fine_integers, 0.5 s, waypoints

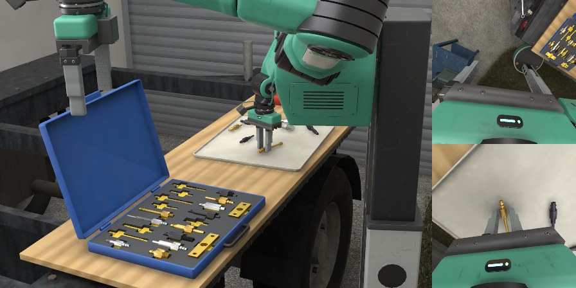R 228 -561 23, 1 2 -100, 78 -63 0, 25. L 389 558 551, 0 0 -100, 0 -100 0, 110. Base. Camera 64 1437 827, 15 -92 -37, -99 -15 -4
22827,-56096,2253,-28205,-13541,-310,2487,38919,55795,55054,31412,-2,-32,11000,0,0,0

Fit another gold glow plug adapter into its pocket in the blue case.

22804,-56037,2024,-28172,-13560,-288,0,38881,55837,55042,31409,4,-12,11000,-5,-11,2
